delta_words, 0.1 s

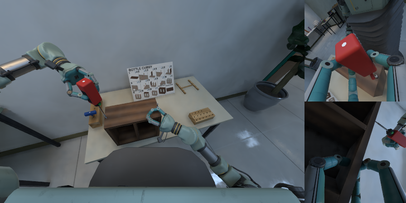R -23 468 313, -87 -1 50, 1 -100 0, 10, tips 0 -19 133, 3 7 132, -8 8 132. L -238 284 302, 78 40 -49, -54 2 -84, 30, tips 0 37 146, 6 -14 141, -7 -14 141. Base. Head 0 49. Camera 729, 0 75 66, 100 0 0

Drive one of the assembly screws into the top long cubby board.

R right 0 tipaway 0 open 5t500525478i480477474m523484473 L down 5 cw 1 close 15t500455475i496531488m503531488 B500500500
